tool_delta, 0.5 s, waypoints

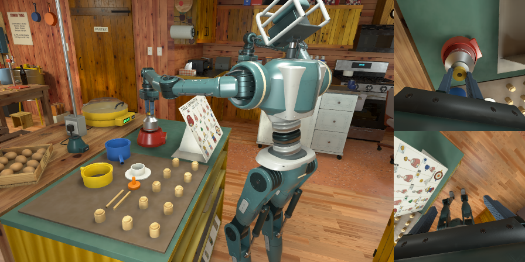R 290 190 1389, 0 100 0, 83 0 56, 110. L -250 380 1272, 0 100 -1, 76 -1 -65, 30. Base. Camera 566, 1 36 93, 100 -3 0

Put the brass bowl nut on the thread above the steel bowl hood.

R501500500500500500500 L501498502500501624470 B500500500
